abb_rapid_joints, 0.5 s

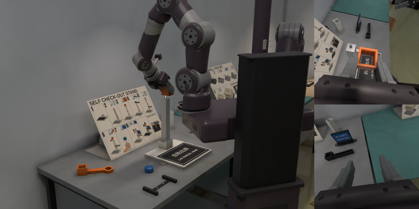R joints 42 25 74 47 -101 -54 -137, 509 -360 184, 69 44 -57, 54 -84 0, 62. L joints 37 -6 37 124 68 53 32, 349 200 329, 44 -60 -67, -81 -59 0, 40. Torso joints 807. Base. Camera -1059 623 676, 93 -25 -27, -26 -97 -1
T_ROB_R: MoveAbsJ [42.4,24.6,73.8,47.3,-100.7,-53.6,-137.2], vmax, fine, tool0;
T_ROB_R: g_MoveTo 62.1;
T_ROB_L: MoveAbsJ [37.4,-6.4,36.6,124.2,67.8,53.5,32.3], vmax, fine, tool0;
T_ROB_L: g_MoveTo 40.2;
Set_torso [807.0];
Set_base [0.0,0.0,0.0];

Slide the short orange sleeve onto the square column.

T_ROB_R: MoveAbsJ [42.5,24.8,75.0,45.7,-100.8,-53.7,-137.1], vmax, fine, tool0;
T_ROB_L: MoveAbsJ [27.5,4.3,35.0,113.6,73.9,50.0,35.9], vmax, fine, tool0;
T_ROB_L: g_MoveTo 30.2;
Set_torso [811.0];
